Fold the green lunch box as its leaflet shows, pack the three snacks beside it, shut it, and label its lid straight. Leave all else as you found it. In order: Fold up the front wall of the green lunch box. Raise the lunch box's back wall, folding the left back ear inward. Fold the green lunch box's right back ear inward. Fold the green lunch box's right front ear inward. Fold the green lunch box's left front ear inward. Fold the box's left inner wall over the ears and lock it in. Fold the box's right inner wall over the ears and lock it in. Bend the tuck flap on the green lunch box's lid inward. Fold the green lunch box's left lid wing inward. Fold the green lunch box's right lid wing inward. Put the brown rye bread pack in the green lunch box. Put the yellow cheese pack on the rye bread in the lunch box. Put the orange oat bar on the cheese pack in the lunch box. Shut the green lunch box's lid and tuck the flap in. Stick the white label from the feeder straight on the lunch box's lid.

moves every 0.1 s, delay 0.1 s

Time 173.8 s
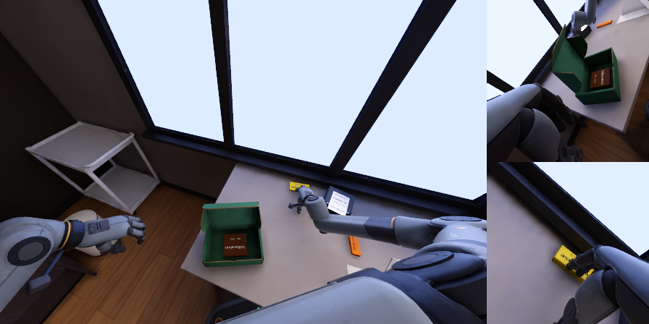C546 R570688360502599513519487597096t517488622i529606623m506608624r482607621e607586278 L412629291500600500420500439031t516477623i526430624m506429625r485429621e384588191 E486546

Rt501496498m500497501
hold
Rt500499499
Rm500496501
hold
hold
Rm500495501
Rt499500500
hold
hold
Rm500495501
hold
Rt499500500m500494501
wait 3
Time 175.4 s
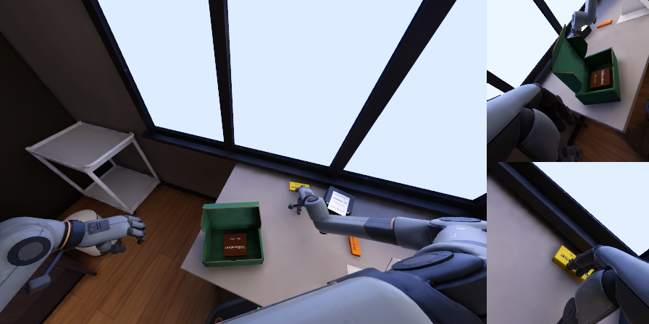C546 R570689360502599514519486597096t516483619i529606623m506607624r482607621e607586277 L413629291500600500420500439031t516477623i526430624m506429625r485429621e384588191 E486546

hold
hold
Rm500494501
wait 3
Rm500499501
Rm500504500
hold
Rm500503499
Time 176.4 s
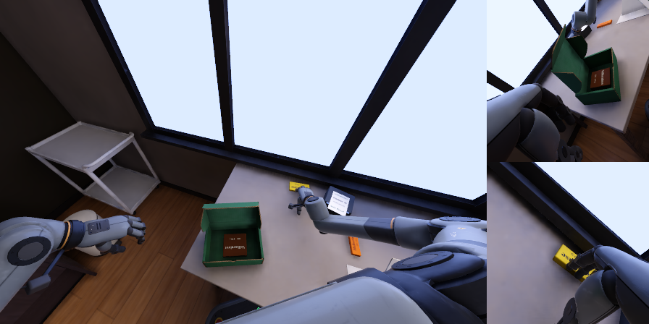C546 R569689360502599513519487597096t516483619i529606623m506604626r482607621e607586277 L412629291500600500420500439031t516477623i526430624m506429625r485429621e384588191 E486546

hold
hold
hold
hold
hold
hold
Rt501500500
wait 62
R500493505498503500500
R500487511496506500500
R500488521496506501500t500502502
